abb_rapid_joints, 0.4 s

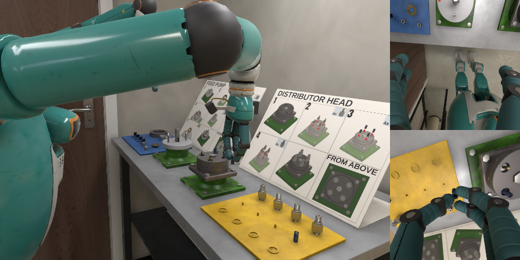R joints 103 57 -84 84 105 -85 -30, 530 -183 132, -1 4 -100, 23 97 4, 0, tips 0 -10 145, 12 9 147, -12 6 146. L joints 110 64 -66 99 -68 104 -26, 432 173 275, 0 0 -100, 0 -100 0, 126, tips 0 75 145, 12 -74 147, -12 -74 147. Torso joints 476. Base. Camera 109 -726 355, 48 85 -23, 87 -49 2
T_ROB_R: MoveAbsJ [102.7,57.1,-83.6,83.7,105.1,-84.7,-29.5], vmax, fine, tool0;
T_ROB_R: g_MoveTo 0.2;
T_ROB_R: Set_thumb [0.0,-9.8,145.2];
T_ROB_R: Set_index [11.5,9.1,146.8];
T_ROB_R: Set_middle [-11.5,5.9,145.6];
T_ROB_L: MoveAbsJ [109.7,64.2,-66.4,99.4,-68.1,104.3,-26.5], vmax, fine, tool0;
T_ROB_L: g_MoveTo 126.1;
T_ROB_L: Set_thumb [0.0,75.1,145.4];
T_ROB_L: Set_index [11.5,-74.1,146.5];
T_ROB_L: Set_middle [-11.5,-74.1,146.5];
Set_torso [476.1];
Set_base [0.0,0.0,0.0];

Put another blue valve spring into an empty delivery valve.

T_ROB_R: MoveAbsJ [105.6,48.2,-83.3,81.4,106.8,-83.8,-19.2], vmax, fine, tool0;
T_ROB_R: g_MoveTo 0.0;
T_ROB_R: Set_thumb [0.0,-7.3,143.6];
T_ROB_R: Set_index [11.5,5.6,145.4];
T_ROB_R: Set_middle [-11.5,5.6,145.4];
T_ROB_L: MoveAbsJ [110.0,64.3,-66.3,99.5,-68.0,104.4,-26.3], vmax, fine, tool0;
Set_torso [475.3];
Set_base [0.1,0.0,0.0];
